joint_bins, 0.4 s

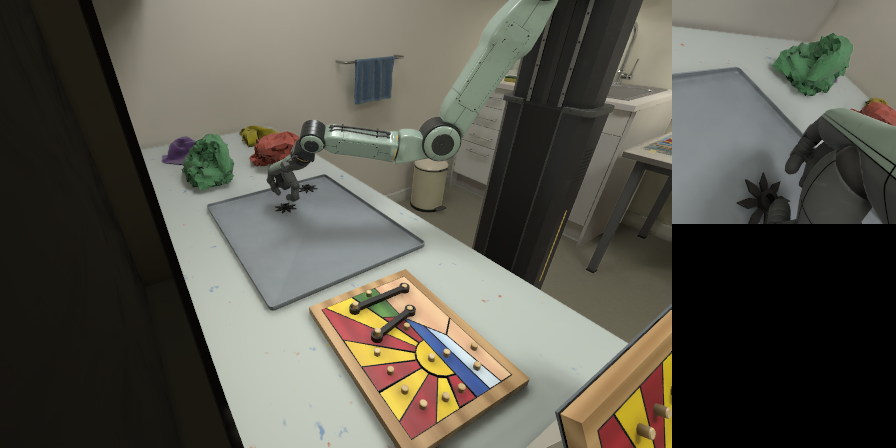R joints 34 20 78 -26 -68 44, 562 -408 43, 1 -3 -100, 27 -96 4, 19, tips 22 29 128, 23 83 130, 8 53 89, -13 48 80. Torso joints 714. Base. Camera 940 547 566, -44 -73 -53, -85 52 -2

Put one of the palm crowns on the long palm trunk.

129 128 122 127 134 130 43 128 128 128 128 128 128 128 128 128 128 128 128 128 128 128 128
